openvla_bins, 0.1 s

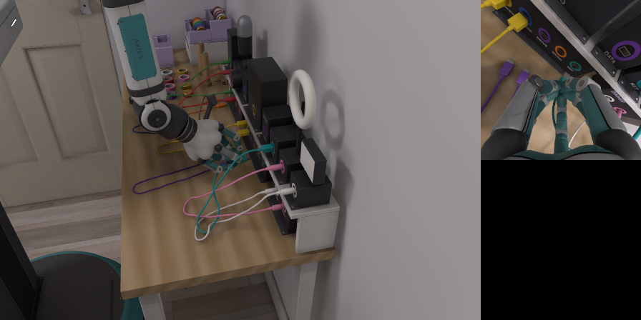R -15 -7 1026, 67 38 63, 17 76 -63, 10, tips 0 -13 145, 11 -4 144, 7 10 144, -6 12 145, -11 -5 144. Base. Camera 682, -2 -80 -60

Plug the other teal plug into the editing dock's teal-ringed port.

131 127 129 127 134 133 0 128 128 128 128 128 128 128 128 128 128 128 128 128 128 128 128 128 128
